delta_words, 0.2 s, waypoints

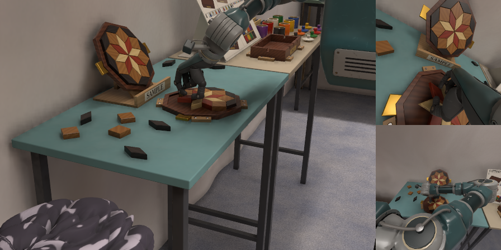R 9 457 1264, 0 100 -3, -68 2 74, 12, tips 18 27 107, 18 64 108, 7 45 63, -10 42 56, -22 42 51. Base. Camera 479, 0 39 92, 100 -1 0

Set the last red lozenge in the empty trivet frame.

R right 1 down 3 tipnear 3 tipright 3 close 12t500506497i501492497m500500500r500500501l500500500 B500500500
